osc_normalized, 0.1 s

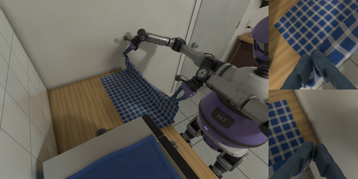R 400 -777 179, 50 -39 -77, -61 -79 0, 1. L 405 -185 180, 50 -29 -82, -51 -86 0, 2. Camera 865 162 744, -38 -63 -68, -87 50 2

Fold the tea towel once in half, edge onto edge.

[0.129, 0.001, -0.004, -0.020, -0.041, 0.091, 1.00, 0.131, -0.001, -0.001, -0.028, -0.060, 0.032, 1.00]
